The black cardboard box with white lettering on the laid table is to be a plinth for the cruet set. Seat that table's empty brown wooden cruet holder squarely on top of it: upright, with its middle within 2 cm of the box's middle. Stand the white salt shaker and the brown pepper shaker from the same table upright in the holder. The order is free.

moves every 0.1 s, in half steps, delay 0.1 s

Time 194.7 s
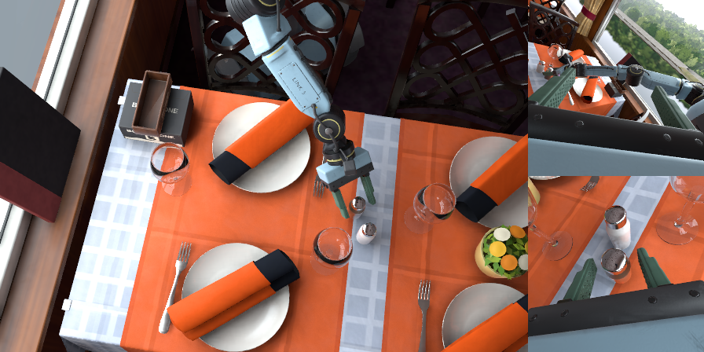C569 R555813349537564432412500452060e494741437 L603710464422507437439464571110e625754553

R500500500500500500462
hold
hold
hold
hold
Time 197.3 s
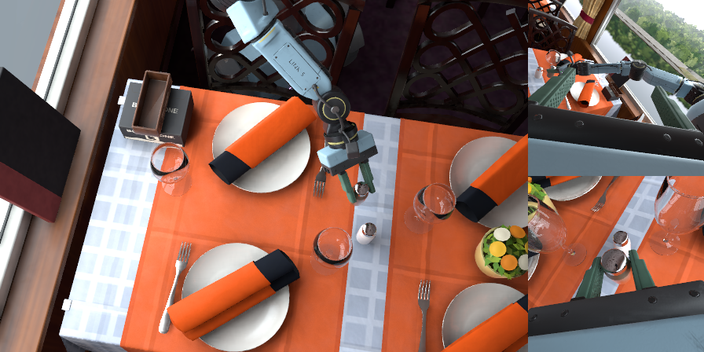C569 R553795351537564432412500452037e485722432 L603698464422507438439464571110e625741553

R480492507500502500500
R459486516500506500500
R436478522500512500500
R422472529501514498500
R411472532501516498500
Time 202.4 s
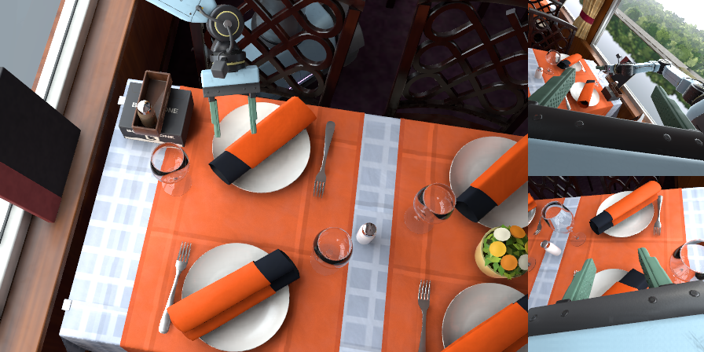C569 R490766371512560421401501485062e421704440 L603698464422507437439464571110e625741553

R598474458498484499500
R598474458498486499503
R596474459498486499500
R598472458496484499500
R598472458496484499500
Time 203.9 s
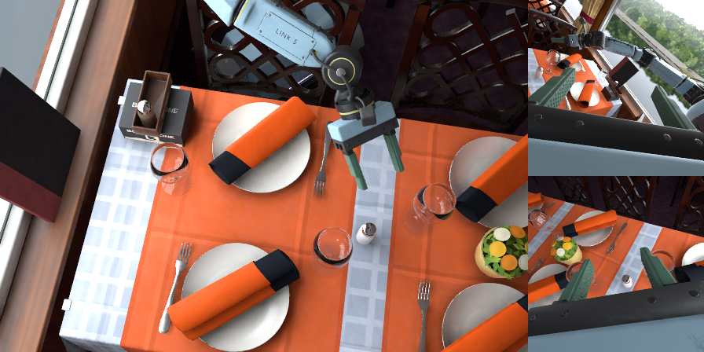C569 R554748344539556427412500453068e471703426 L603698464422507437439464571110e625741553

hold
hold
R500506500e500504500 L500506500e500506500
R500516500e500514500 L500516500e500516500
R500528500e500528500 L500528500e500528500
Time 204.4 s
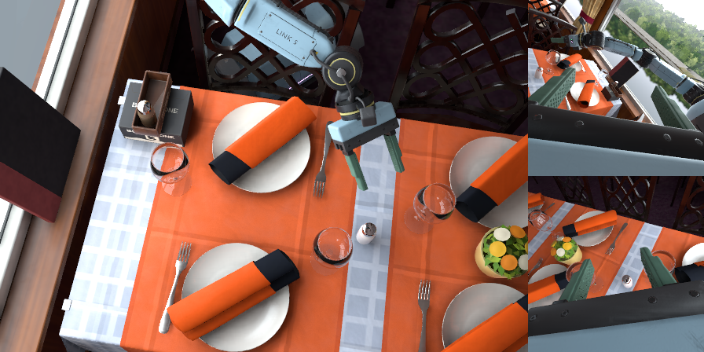C569 R554749344539556427412500453068e472704426 L603698464422507437439464571110e625741553

R500538500e498538499 L500538500e500536500
R500546500e500544500 L500546500e499544502
R500550500e500546500 L500552500e499548504
R500550500e500546500 L500550500e499546502
R500548500e500546500 L500548500e499546502
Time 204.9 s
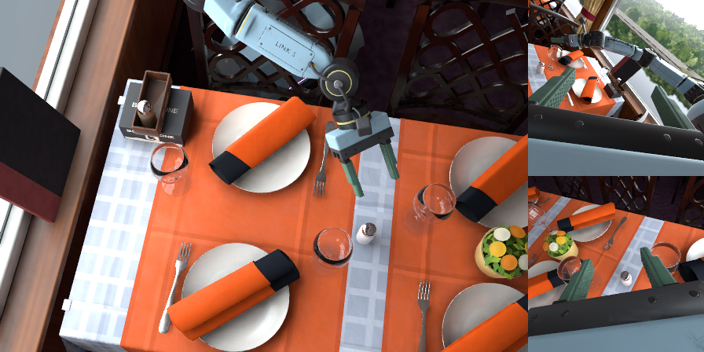C569 R554759344539556427412500453068e472714426 L603709464422507437439464571110e625752553

R500544500e500544500 L500544500e500544500
R500542500e500544500 L500542500e500544500
R500542500e500544500 L500542500e501542498
R500544500e500544500 L500544500e500542500
R498540499e500540500 L500540500e500542500
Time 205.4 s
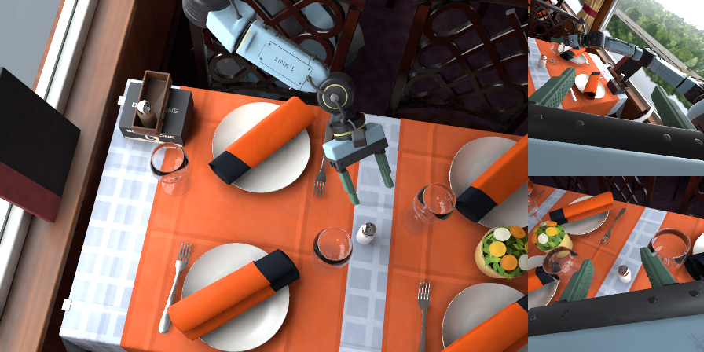C569 R554773344539556427412500453068e472728426 L603722464422507438439464571110e625766553

R500540500e500540500 L500540500e501540498
R500540500e500542500 L500540500e501540498
R500540500e500542500 L500542500e500542500
R500542500e500542500 L500542500e500542500
R500542500e500542500 L500542500e500542500
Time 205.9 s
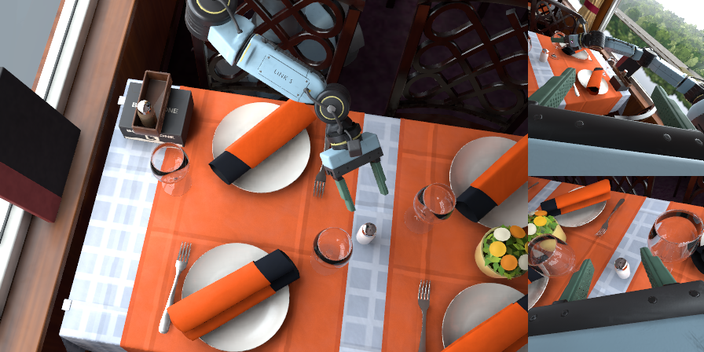C569 R554783344539556427412500453068e472737426 L603732464422507438439464571110e625775553

R500542500e500542500 L500540500e500542500
R500542500e500542500 L500542500e500542500
R500538500e500540500 L500540500e501540498
R500532500e498536499 L500532500e503536497
R500520500e498526499 L500520500e503526497
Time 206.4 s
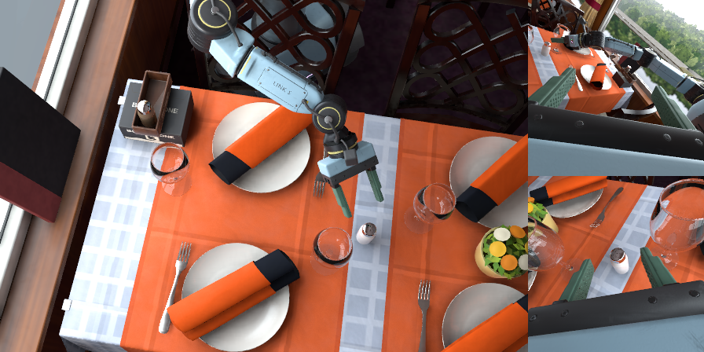C569 R554794344539556427412500453068e472749426 L603744464422507438439464571110e625786553

hold
hold
hold
hold
hold
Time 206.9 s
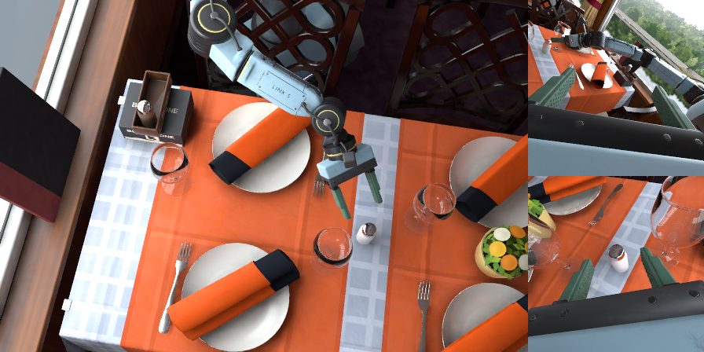C569 R554796344539556427412500453068e471752426 L603746464422507437439464571110e625789553

R507518489500500500496
R514534479500500500492
R517546474
R516544471
R515542475
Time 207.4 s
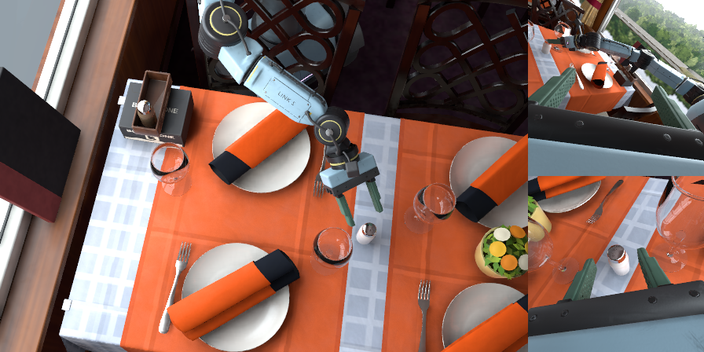C569 R556803340539556427412500453060e478755427 L603746464422507437439464571110e625789553

R514536477
R511532480
R509526482
R505516489
hold
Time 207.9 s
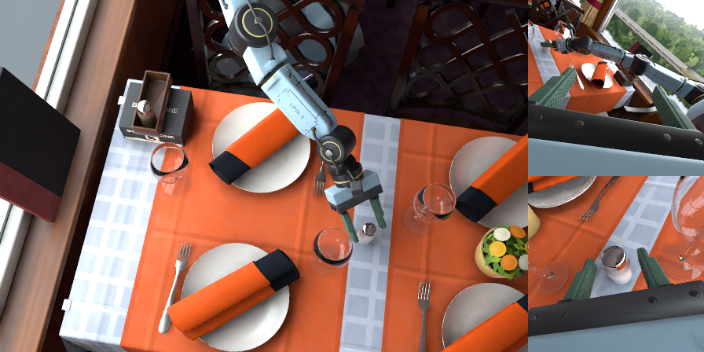C569 R560813334539556427412500453060e495762432 L603746464422507437439464571110e625789553

L500500500
R500500500500500500462
hold
hold
hold
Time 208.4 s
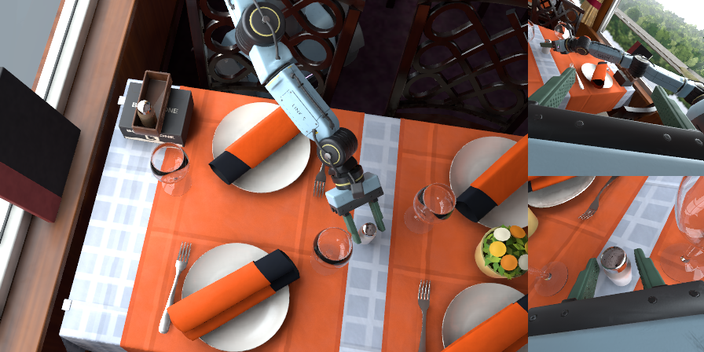C569 R560813334539556427412500453038e496762433 L603746464422507438439464571110e625789553

hold
hold
R499498502
R497488505
R494474509
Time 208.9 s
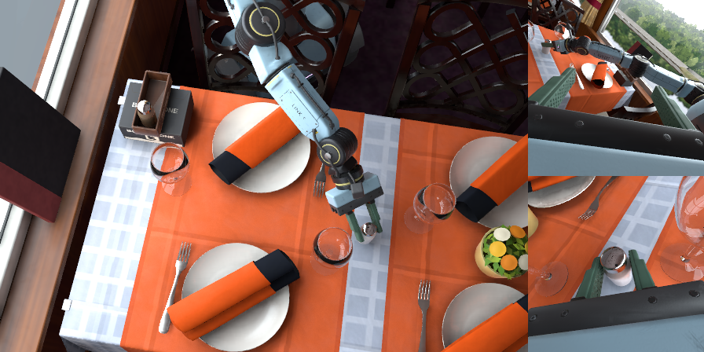C569 R560813334539556427412500453037e495762432 L603746464422507438439464571110e625789553

R493470511
R495474509
R497486505
R499494502
hold
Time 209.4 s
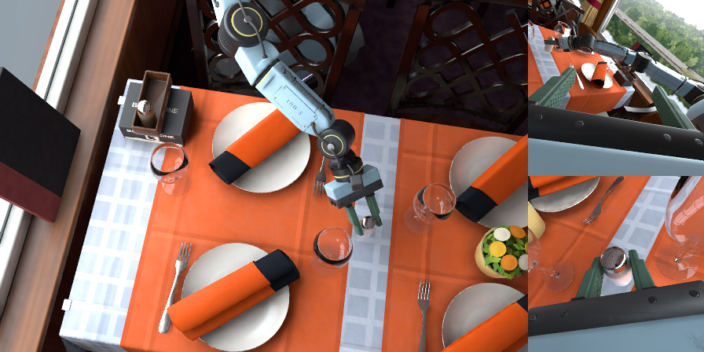C569 R558807336539556427412500453037e486758429 L603746464422507438439464571110e625789553

hold
R500498500 L500498500
R500488500e500486500 L500488500e500490500
R500476500e500472500 L500476500e500476500
R500462500e500462500 L499464502e500464500
R500456500e498458499 L499456502e502458501
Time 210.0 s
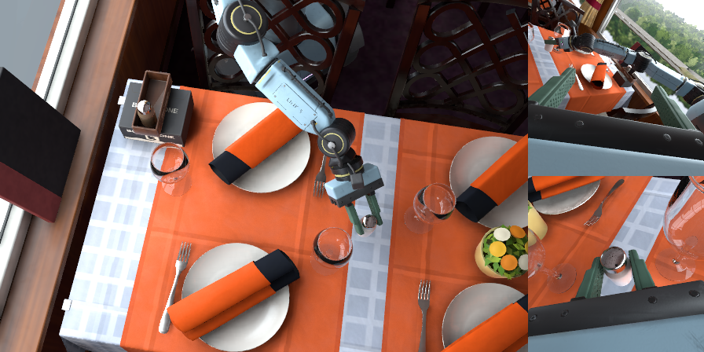C569 R559803336539556427412500453037e486753428 L603742464422507438439464571110e625785553

R500450500e494454498 L500450500e503454497
R500454500e496456499 L500454500e501456498
R500454500e498456499 L500456500e501456498
R500460500e500460500 L500460500e500460500
R500460500e498460499 L500460500e500460500
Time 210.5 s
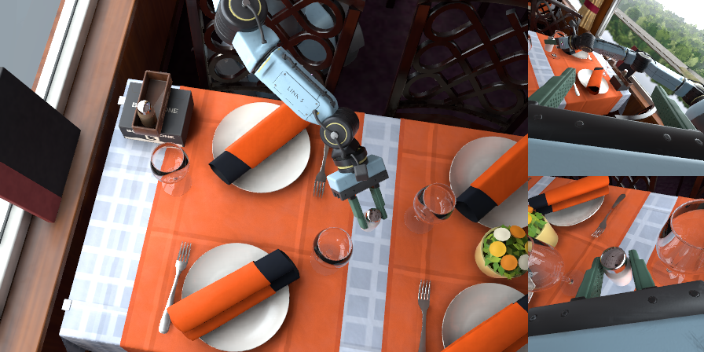C569 R559790336539556427412500453037e486741428 L603730464422507438439464571110e626773552

R500462500e500462500 L500462500e499462502
R500458500e500460500 L500460500e500460500
R500460500e498460499 L500460500e500460500
R500462500e500462500 L500462500e500462500
R500462500e500462500 L500462500e500462500
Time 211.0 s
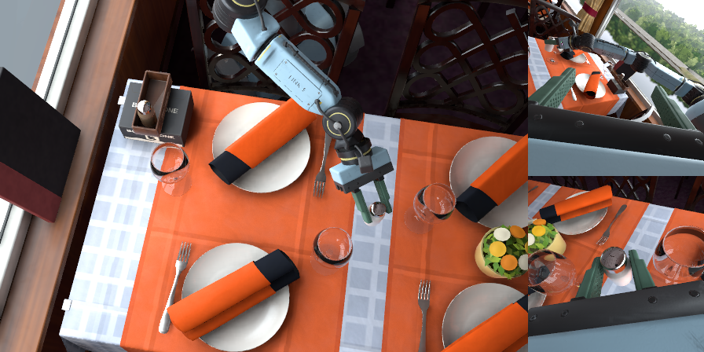C569 R559781336539556427412500453037e486733428 L603720464422507438439464571110e626764552

R500462500e500462500 L500462500e500462500
R500462500e500462500 L500464500e500462500
R500464500e500462500 L500464500e498464501
R502462501e500462500 L500462500e498462501
R500462500e500462500 L500464500e499462502
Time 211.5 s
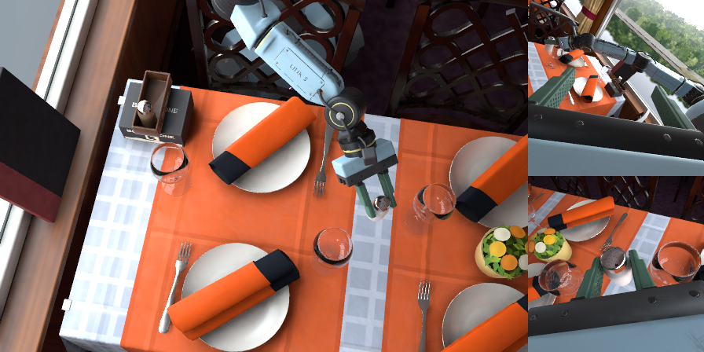C569 R558770336539556427412500453037e486720428 L603709464422507437439464571110e625752552

R500470500e502466501 L500470500e497466503
R500480500e503474503 L500482500e497476503
hold
hold
L500498500
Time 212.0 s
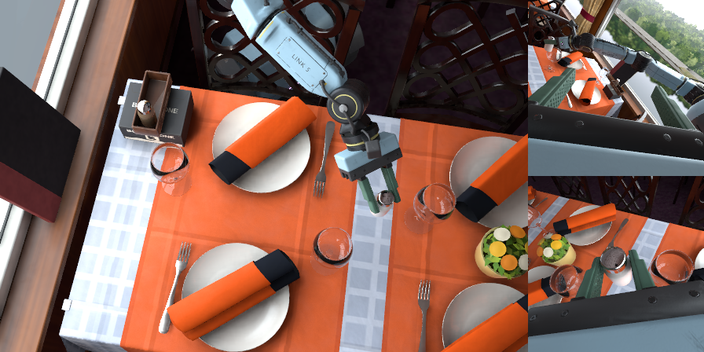C569 R559764336539556427412500453037e487715429 L603704464422507438439464571110e625747553

hold
hold
R480502511500502500500
R461506523500506500500
R437508535501510498500
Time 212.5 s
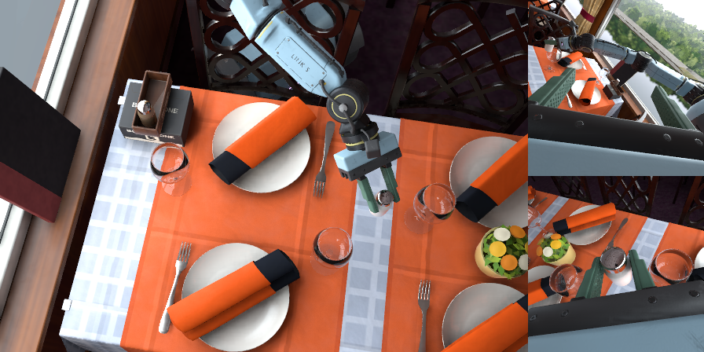C569 R556765338538556426411499454037e480715427 L603704464422507438440464571110e625747553

R422508545501512498500
R410510550500512500500
R407512554502512501500
R404512555502514501500
R402512557500514500500
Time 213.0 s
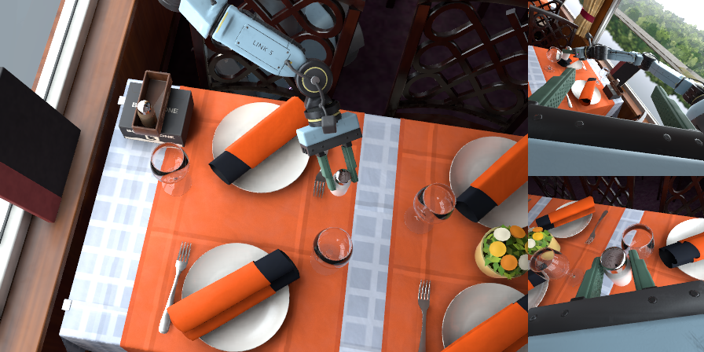C569 R536767349531556423407500463037e457715427 L603704464422507438440464571110e625747553

R402512557500514500500
R403514555502516501500
R403514555502516501500
R403512555500514500500
R403512555499514502500
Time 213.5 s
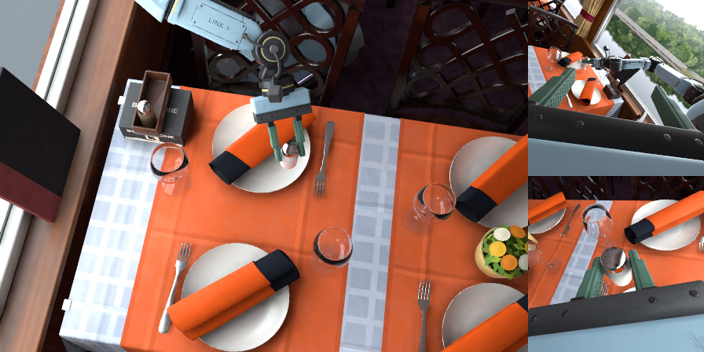C569 R508770365519556419403501477037e429713436 L603704464422507438440464571110e625747553

R403512555501514502500
R403512555502514501500
R402512557500516500500
R402514557500516500500
R403514555502514501500
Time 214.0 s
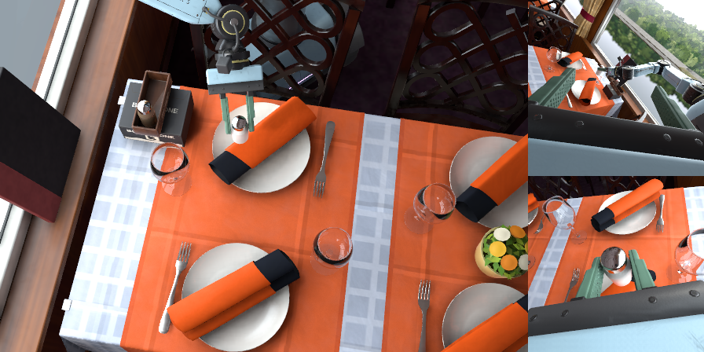C569 R482773380508555417400500490037e412708448 L603704464422507438440464571110e625747553

R403512555502514501500
R402512557500514500500
R404512555500514500500
R403512555499516502500e461470552
R404510555500516500500
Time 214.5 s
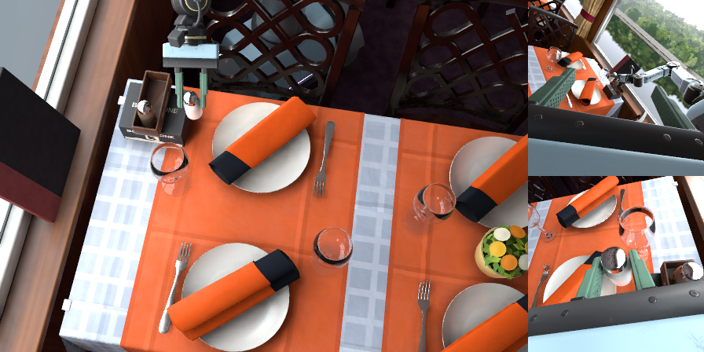C569 R456776395498556417400501503037e400699462 L603704464422507438440464571110e625747553

R409512554500514500500
R419520547502510501500
R439530535500508500500
R464538519499506502500
R488544507
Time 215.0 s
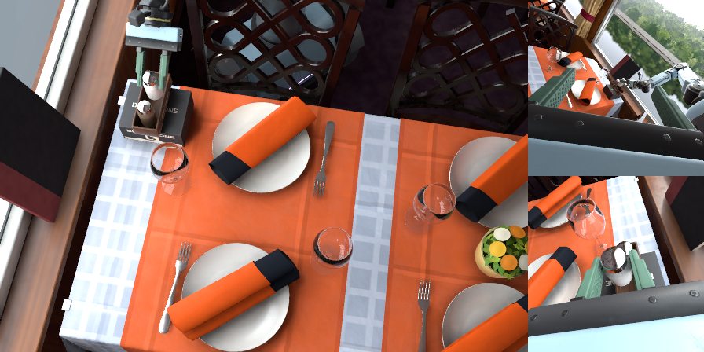C569 R436781407489556418401501513037e396694470 L603703464422507438439464571110e625747553

R498544499
R500540500
R500534500
R500530500500500500517
R502518501
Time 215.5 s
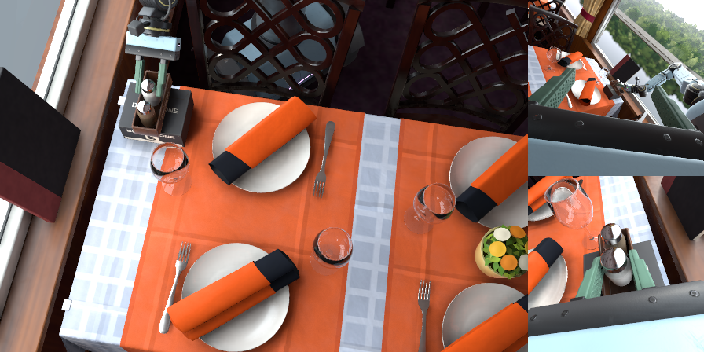C569 R434793408488556418401500514037e400701462 L603704464422507438439464571110e625747553

hold
R499500502
hold
hold
hold
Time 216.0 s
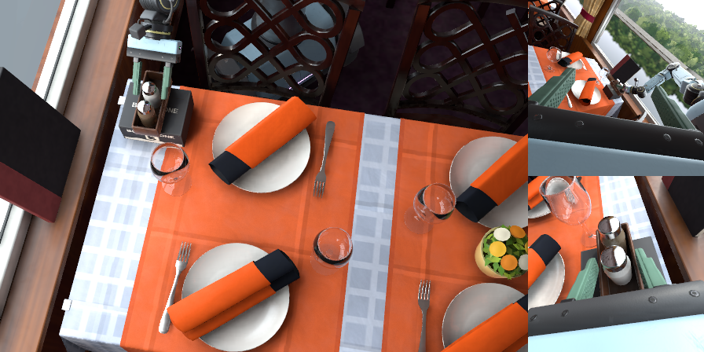C569 R435794408488556418401500514054e400701461 L603704464422507437439464571110e625747553

R500480500
R502456499500500500507
R512434495e474468543
R525422490501500498508
R549424480
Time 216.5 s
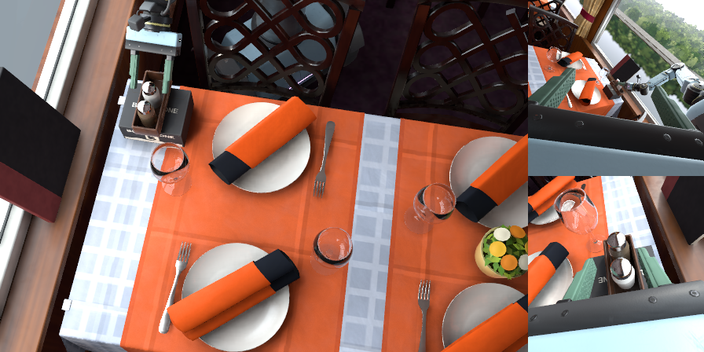C569 R437781407488556418401500514066e396695469 L603703464422507438439464571110e625747553

R569436473500500500505
R584444466
R586450465499500502503
R579456469
R567462472
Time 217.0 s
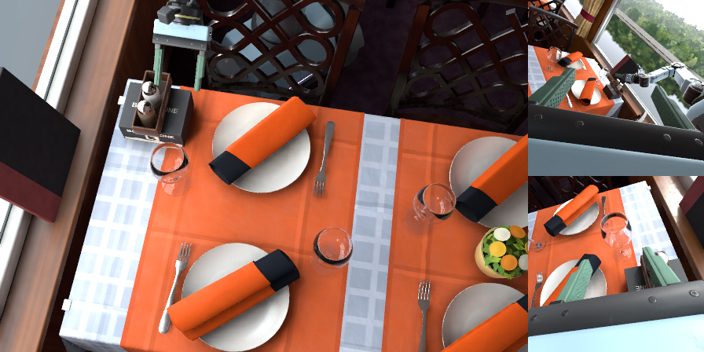C569 R456768399488556418401500515074e399698463 L603704464422507438439464571110e625747553

R551472479
R535480486
R519490493
hold
hold
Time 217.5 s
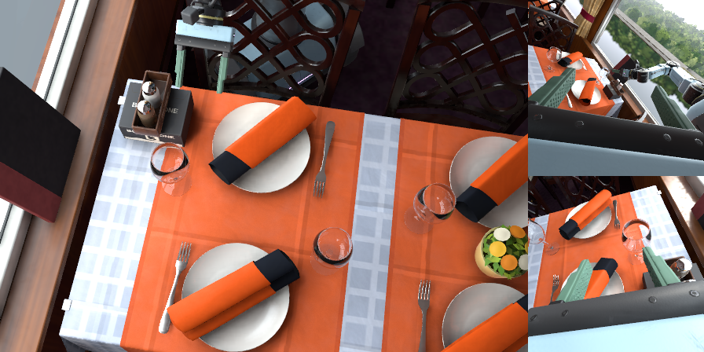C569 R466762396488556418401500515074e405702455 L603704464422507437439464571110e625747553

hold
hold
hold
hold
hold
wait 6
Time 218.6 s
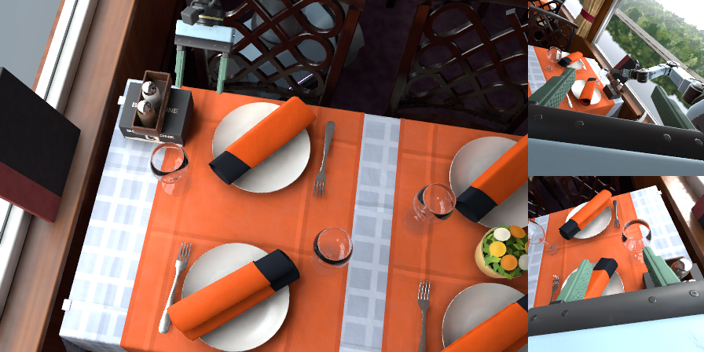C569 R466762396488556418401500515074e405702455 L603704464422507437439464571110e625747553

hold
hold
hold
hold
hold
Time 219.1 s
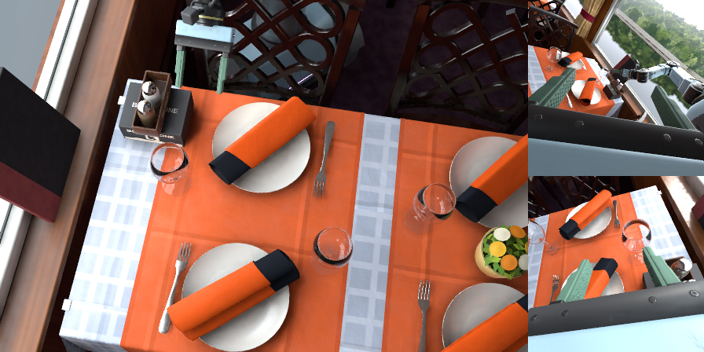C569 R466762395488556418401500515074e405702455 L603704464422507437439464571110e625747553

done
